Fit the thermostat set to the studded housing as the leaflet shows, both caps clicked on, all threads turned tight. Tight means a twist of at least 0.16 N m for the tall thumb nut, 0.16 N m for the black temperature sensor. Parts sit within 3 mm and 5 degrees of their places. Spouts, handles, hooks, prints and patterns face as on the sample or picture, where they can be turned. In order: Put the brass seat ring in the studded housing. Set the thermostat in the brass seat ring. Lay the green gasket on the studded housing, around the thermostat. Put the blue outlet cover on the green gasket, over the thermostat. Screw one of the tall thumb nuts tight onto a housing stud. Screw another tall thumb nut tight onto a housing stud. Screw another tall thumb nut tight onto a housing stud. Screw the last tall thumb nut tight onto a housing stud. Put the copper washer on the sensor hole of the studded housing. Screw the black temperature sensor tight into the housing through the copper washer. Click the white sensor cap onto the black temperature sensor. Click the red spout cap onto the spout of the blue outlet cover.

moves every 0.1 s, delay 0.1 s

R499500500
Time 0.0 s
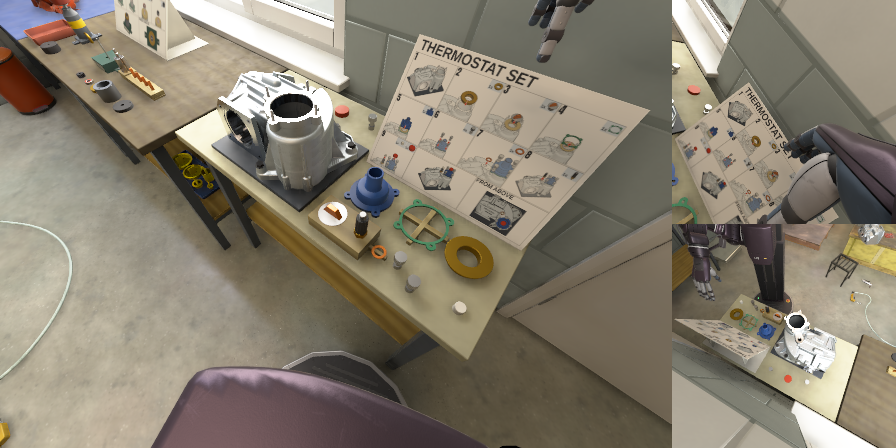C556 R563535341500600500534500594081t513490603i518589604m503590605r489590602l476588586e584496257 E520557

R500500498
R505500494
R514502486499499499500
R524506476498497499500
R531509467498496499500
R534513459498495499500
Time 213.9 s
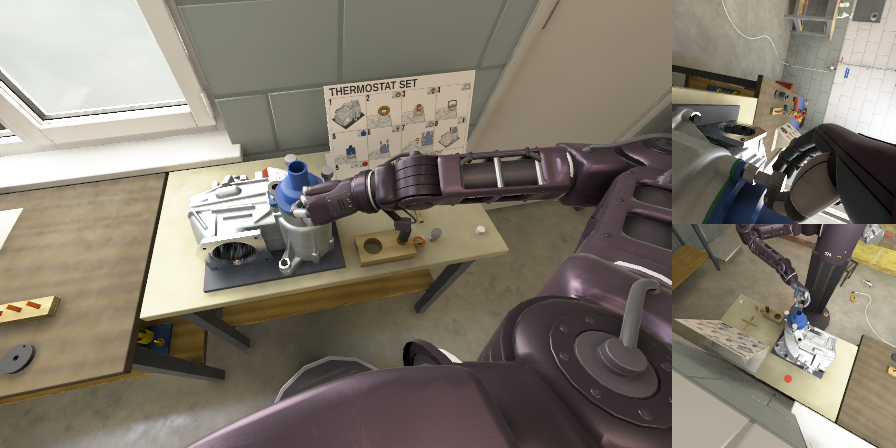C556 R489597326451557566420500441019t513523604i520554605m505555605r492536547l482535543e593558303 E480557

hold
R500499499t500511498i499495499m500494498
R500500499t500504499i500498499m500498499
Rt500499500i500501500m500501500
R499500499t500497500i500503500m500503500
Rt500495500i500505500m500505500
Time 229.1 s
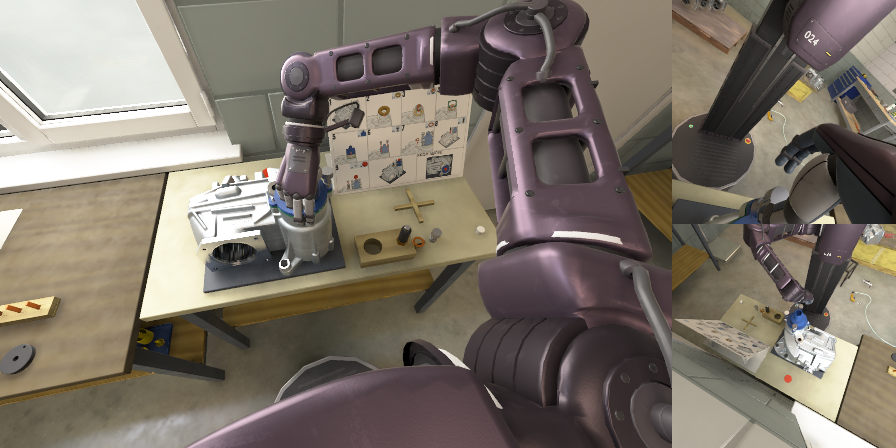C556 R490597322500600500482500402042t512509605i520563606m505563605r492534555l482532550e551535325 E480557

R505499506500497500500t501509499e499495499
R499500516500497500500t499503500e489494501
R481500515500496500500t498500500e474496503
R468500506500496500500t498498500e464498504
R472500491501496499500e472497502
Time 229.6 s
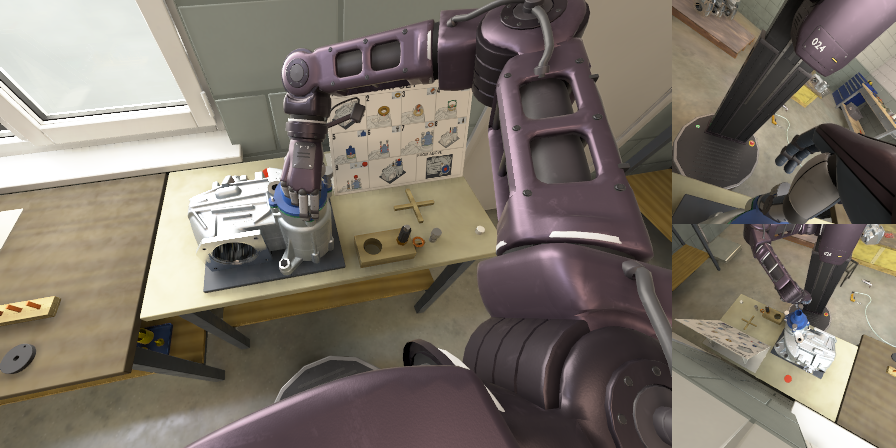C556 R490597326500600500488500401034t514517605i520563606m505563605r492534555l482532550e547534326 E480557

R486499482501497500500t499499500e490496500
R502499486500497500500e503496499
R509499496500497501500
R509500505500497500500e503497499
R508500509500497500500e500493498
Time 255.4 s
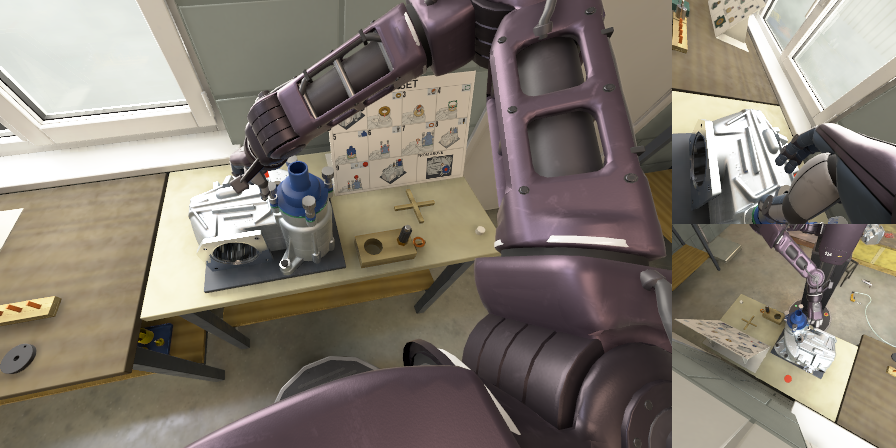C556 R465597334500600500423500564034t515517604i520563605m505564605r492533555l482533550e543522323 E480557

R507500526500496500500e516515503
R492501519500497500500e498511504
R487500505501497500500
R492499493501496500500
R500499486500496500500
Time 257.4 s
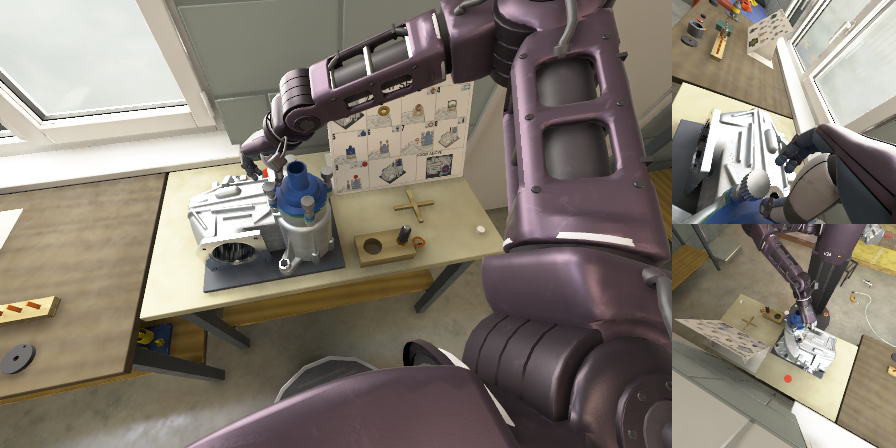C556 R467597342500600500409500541035t513516605i520563605m505564605r492533555l482533550e549527324 E480557

R503499487501497500500
R507499486500496500500
R503500484500496500500t505499500
R498500483500497500500t505499500
R495500487t506500500
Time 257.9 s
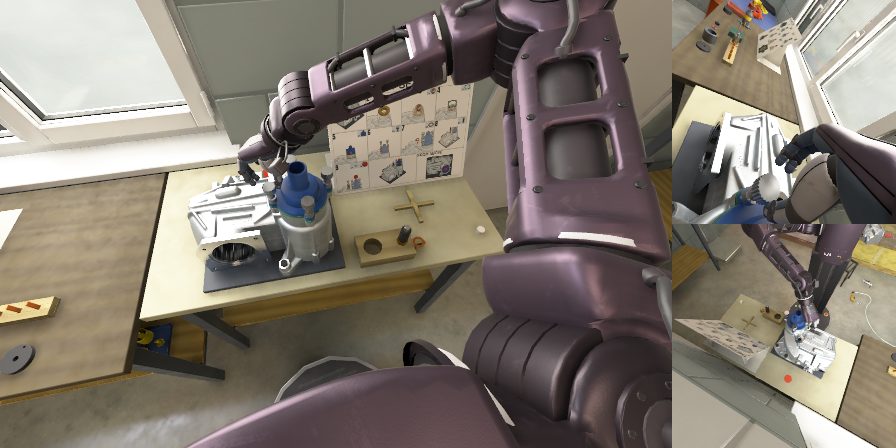C556 R467597338500600501406500535036t509515604i520563605m505564605r492533555l482533550e550527323 E480557

R496499494500499500500t506503500
hold
hold
Rt500503500
R496500499t499503500
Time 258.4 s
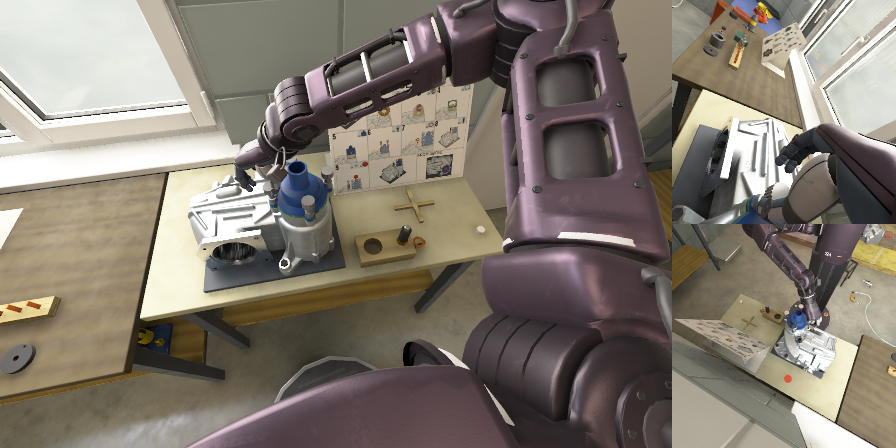C556 R466597335500600500406500533037t515514604i520563605m505564605r492533555l482533550e550527324 E480557

R489500498500498500500t499503500
R487500495500496500500t498504500
R490500492500496500500
R500500492500496500500t497506499
R512500494500496500500
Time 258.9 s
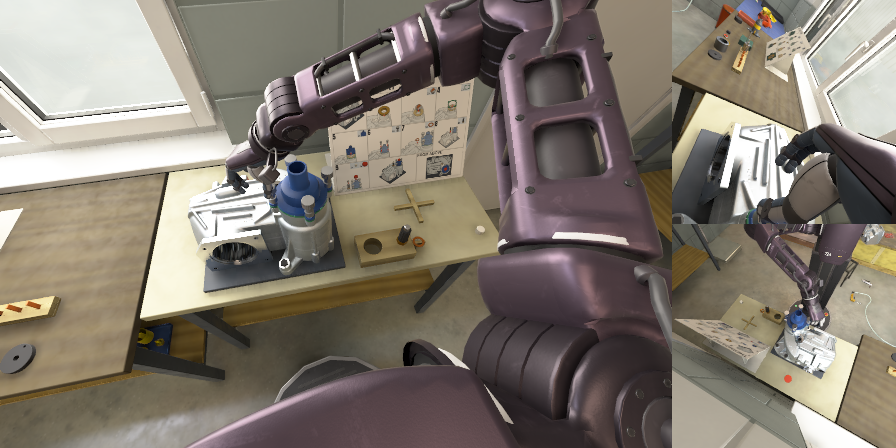C556 R463597334500600500405500530036t514515605i520563605m505564605r492533555l482533550e547527324 E480557

R518499505500496500500t499499500
R515499522500496500500
R502500529500496500500e501504501
R487501521500497500500t500499500e487505504
R483500506500497499500
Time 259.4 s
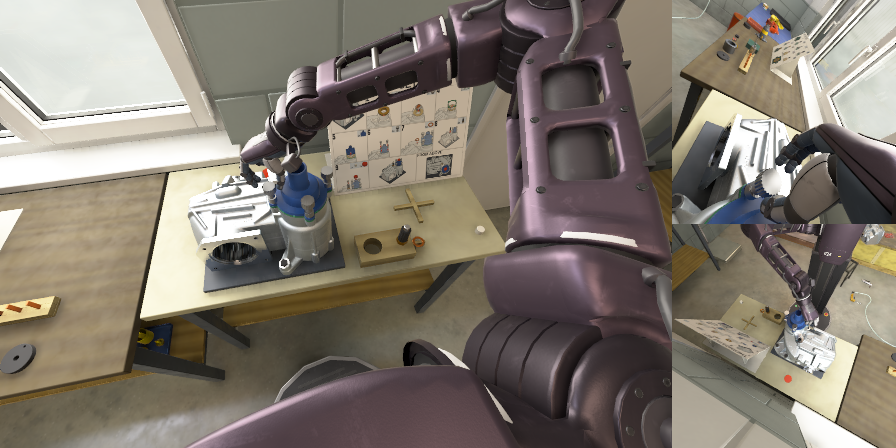C556 R468597340500600500403500523035t513516605i520563605m505564605r492533555l482533550e552529324 E480557

R491499494501496499500
R502499489501496500500
R509499488500496501500
R508499487500496500500
R503500484500496500500t503499500
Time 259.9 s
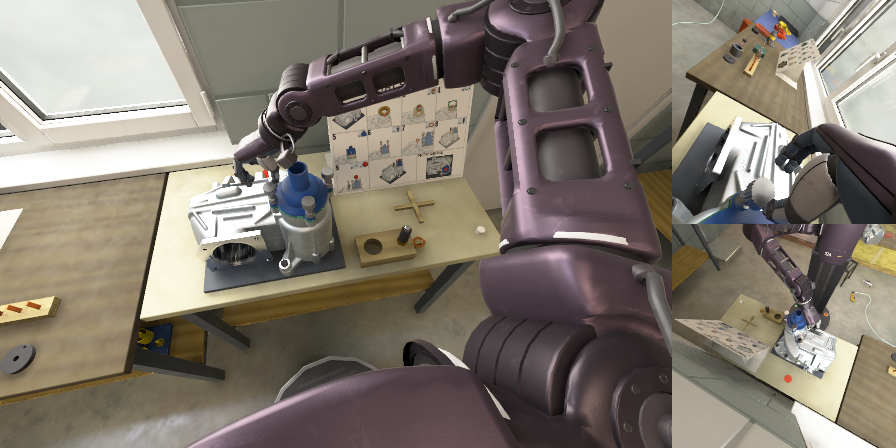C556 R466597339500600500401500517034t511516604i520563605m505564605r492533555l482533550e550530324 E480557

R495500485500497500500
R488500488500497500500t504501500
R487499490500496500500t504503500
R491500490500496500500t502507500
R501500493500496500500t501508500
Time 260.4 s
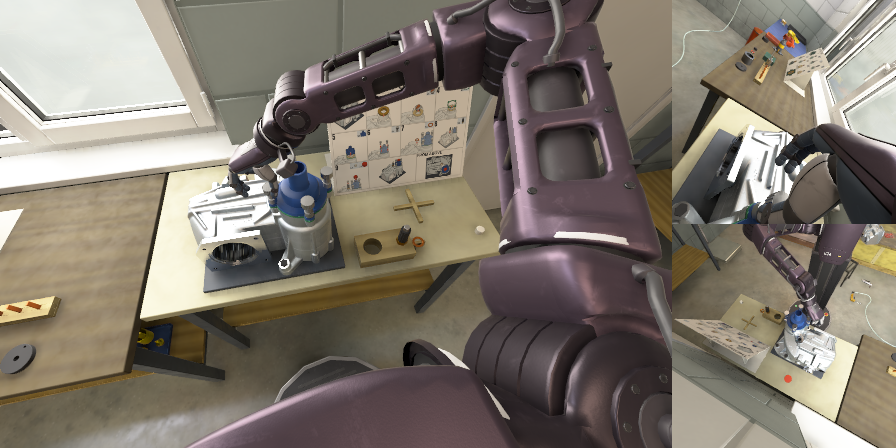C556 R464597333500600500400500510041t514510605i520563605m505564605r492533555l482533550e549530325 E480557

R513500497500496500500t499505500
R516499509500497500500t498500500
R509499525500497500500
R496500528500496500500e493512504
R483500518500496500500
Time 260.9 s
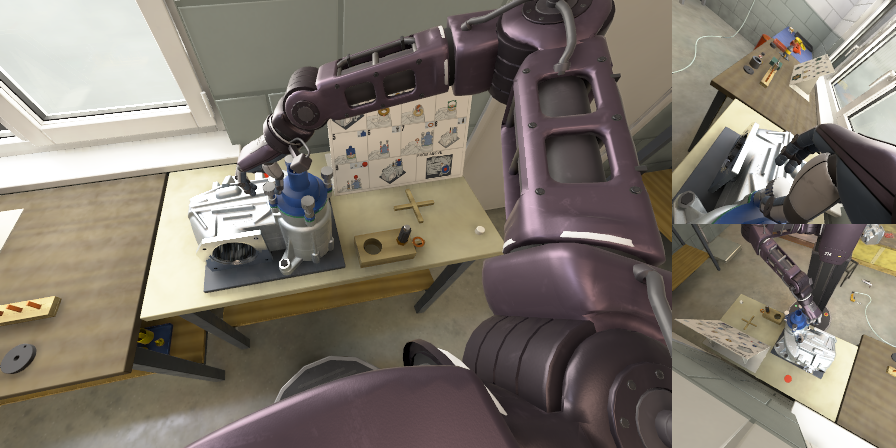C556 R468597336500600500400500504035t513516605i520563605m505564605r492533555l482533550e553534325 E480557

R482500503500496500500
R492500493501496500500
R504499489501496500500
R511499490500497500500
R510499489500497500500
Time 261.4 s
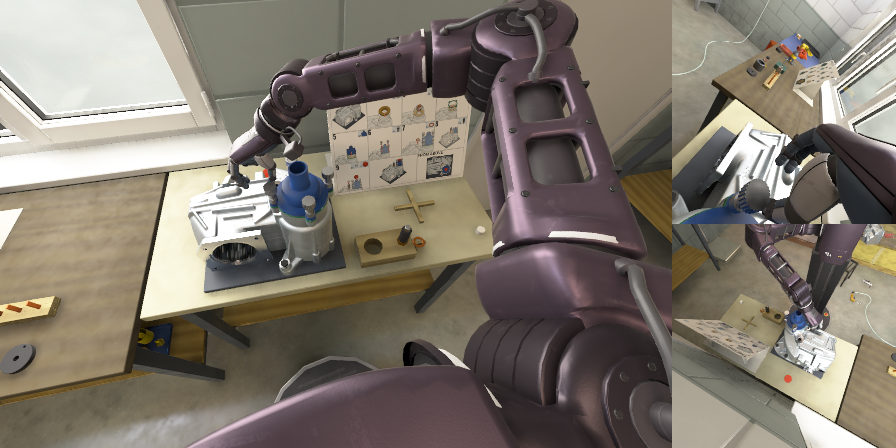C556 R464597339500600501400500496034t510516604i520563605m505564605r492533555l482533550e549536326 E480557

R506499484500496500500t505499500
R499499483500496500500t505499500
R491499486500496499500t506502500
R489500488500497499500
R493500488500497500500t504507500
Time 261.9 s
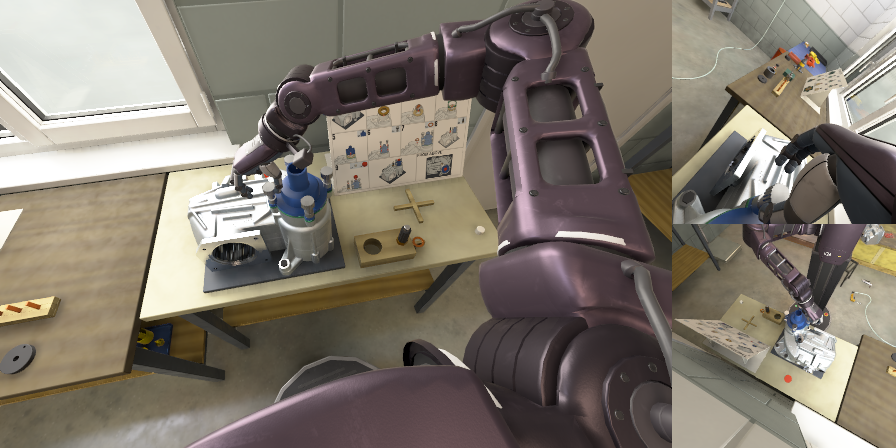C556 R466597333500600501401500490041t512510605i520563605m505564605r492533555l482533550e551536326 E480557

R502500492500496500500t502509499
R513499500500496500500t499504500
R516500508500496500500t498503500i500499500m500499500
R511500514500496500500t498513497i499493499m500493498r500501499l500500499e508505499
R503500514500497500500t499505499i500498500m500498500r500501500l501500500
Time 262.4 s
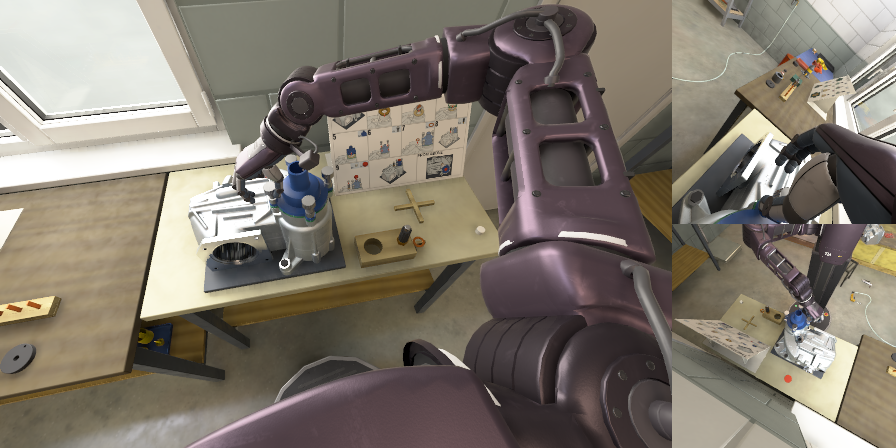C556 R468597332500600501401500483034t514517604i520563605m505563605r492533555l482533550e554537325 E480557

Rt500517495i499491498m500491498r500501499l500500499
R498499502t498495501i500497500m500493501r500500501l500500501
Ri500498501m500497501
Rt498501501i500501501m500501501
R499500499500501500500t500518495i499494498m500495497r500500498l500500498
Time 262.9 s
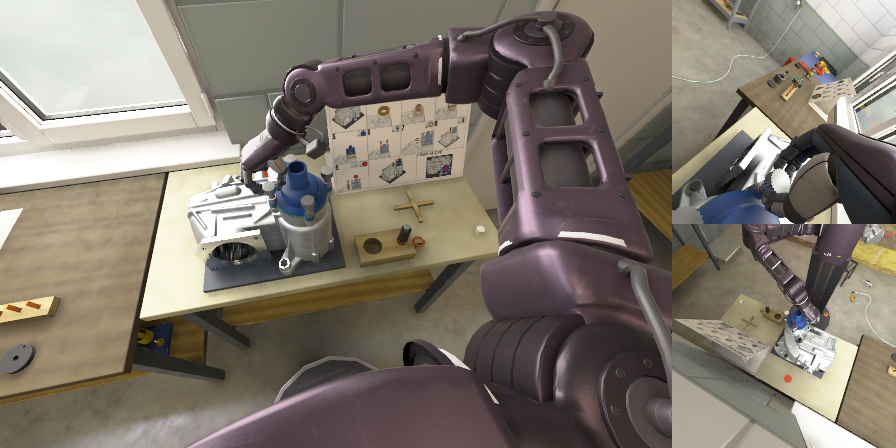C556 R469597336500600500402500480022t514521604i519556605m505555605r492534555l482533550e553538326 E480557

R500500499500507500500t502529490i499487496m500488495l501500498
R499500499500518500500t503531487i499486495m500487494
R498499499500528499500t503527489i499487496m500489495r500500498l501501498
R498499498500533499500t502523491i498490497m499490496r500500498
R499500498500534500500t504527488i498489496m499489495r500500498l500500498e499483496
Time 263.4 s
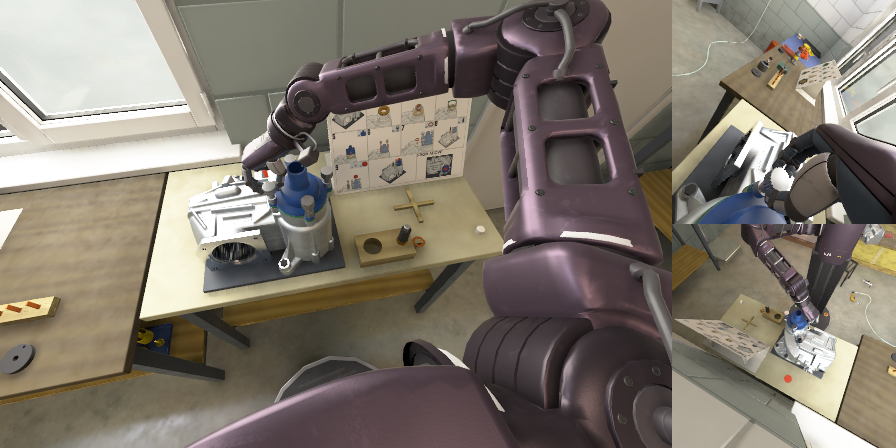C556 R469597336501600500400501503017t513524604i520554604m506554604r492534553l483533548e554533324 E480557

R499500498500537500500t505531485i497486495m499487494r500500498l500500498e499499500
R499500499500543500500t507533483i498485494m499485493r500500498
R498499499501548500500t507532484r500500498l500500498
R498499500501553501500r500500498
R498499500501556501500l500501498e459490502
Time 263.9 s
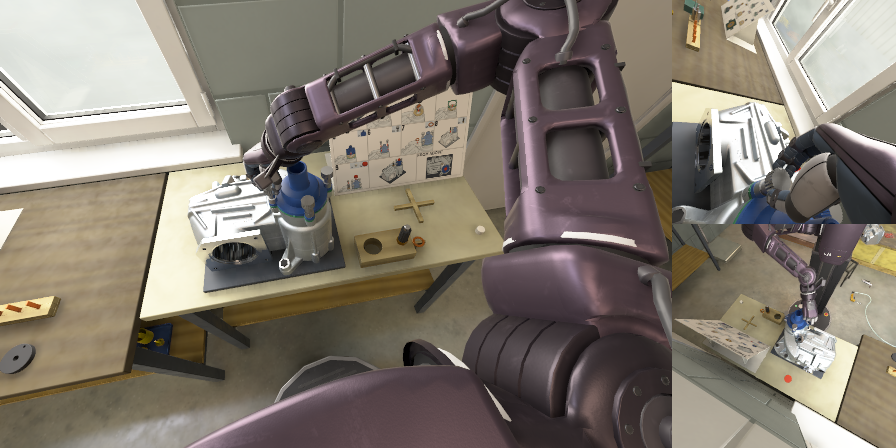C556 R469597336501600500425501566016t510525603i521554604m505555604r492534550l482534545e550529324 E480557

R498499500500550500500e452477496
R499499500500540499500t512532484r500501499e456472491
R500498500500524499500t515532484m500484493l500501499
R501498500501511500500t518531485i497489496
hold
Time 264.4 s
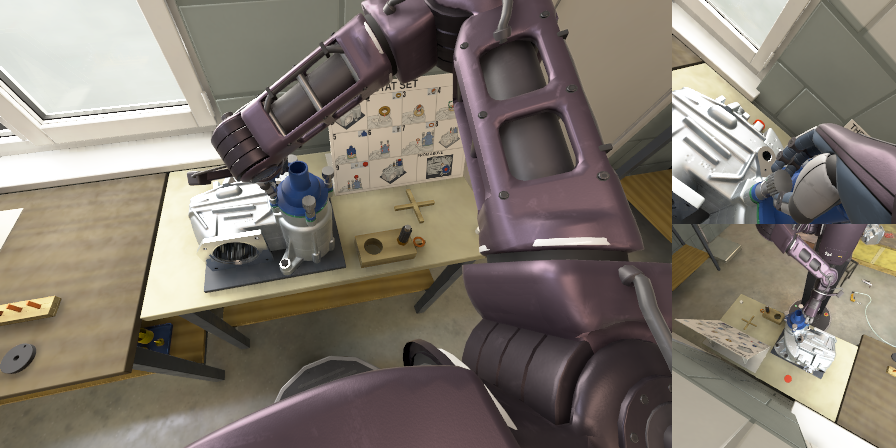C556 R469597336500600500488500599014t504526603i521551604m505555604r492535548l482535543e532522323 E480557

Rt519530485i497490496m499484493r499501499
Rt520529486m498485493
Rt513518494i498494498m499491496e498495498
Rt502503500i500499500m500498500r501499501
R500499500499496499500t499499500i500501500m501502500e501493497
